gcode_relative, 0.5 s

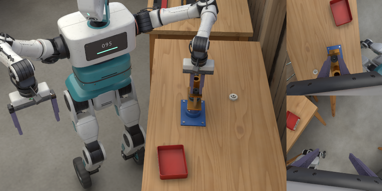R 472 -407 1193, 0 0 -100, 0 -100 0, 128. L 458 287 1033, 0 0 -100, -55 -84 0, 28. Camera 1532 -491 2301, -64 31 -70, 45 89 -2

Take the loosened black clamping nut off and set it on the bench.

T2 G91 G1 X-0.8 Y0.6 Z0.2 A0.0 B-0.3 C56.6 S0.0
